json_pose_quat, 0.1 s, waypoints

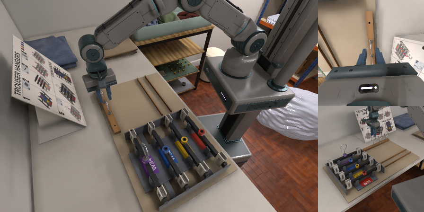R 705 103 129, 0 0 -100, 95 30 0, 26. Base. Camera 602 630 647, -16 -64 -75, -98 20 4
{"arm": {"position": [0.705, 0.103, 0.129], "rotation": [0.000, -0.593, -0.805, 0.001], "gripper": 0.026}, "base": [0.000, 0.000, 0.000]}

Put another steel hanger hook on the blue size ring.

{"arm": {"position": [0.705, 0.103, 0.113], "rotation": [0.002, -0.594, -0.804, 0.004]}}
